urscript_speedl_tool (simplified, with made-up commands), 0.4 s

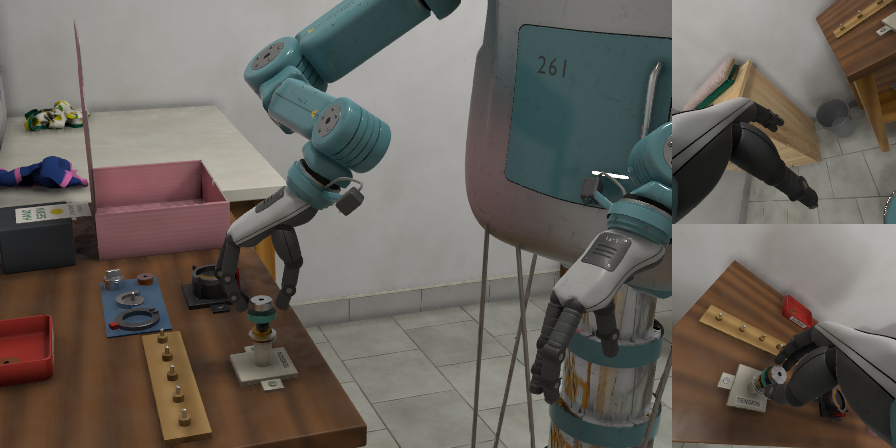R -87 411 913, 0 100 0, -100 0 4, 32, tips 15 24 125, 24 70 125, 7 71 126. L 241 406 742, 0 100 0, 75 0 66, 96, tips 15 12 123, 21 -106 124, 4 -106 125. Camera 1306, 0 33 94, 100 0 0

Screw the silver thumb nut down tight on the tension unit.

right: speedl(in_tool([0.000, 0.000, 0.000, -0.01, 0.00, -1.42]), a=5)
right: rq_move(169)
right: set_thumb([0.000, 0.000, 0.000])
right: set_index([0.000, 0.000, 0.000])
right: set_middle([0.000, 0.000, 0.000])
left: speedl(in_tool([0.000, 0.000, 0.000, 0.00, 0.00, 0.00]), a=5)
left: rq_move(0)
left: set_thumb([0.000, 0.000, 0.000])
left: set_index([0.000, 0.000, 0.000])
left: set_middle([0.000, 0.000, 0.000])
